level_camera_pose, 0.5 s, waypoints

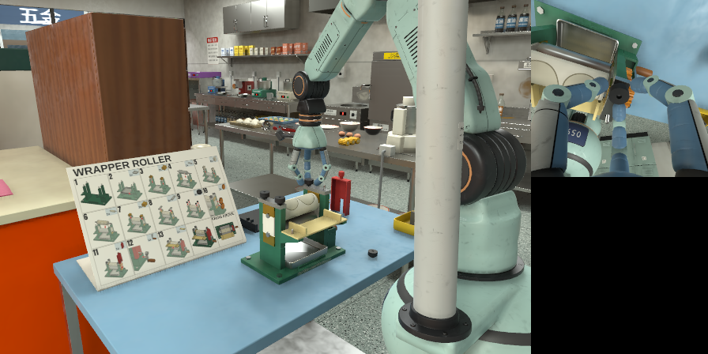R 117 302 1043, 0 100 0, 87 0 50, 31, tips 0 -24 146, 20 12 146, -21 12 147. Base. Camera 501, 0 27 96, 100 0 0
R529575511500600500587500550031t500500500i500500500m500500500 B500500500

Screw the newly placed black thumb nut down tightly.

R529576511501600499494501600031
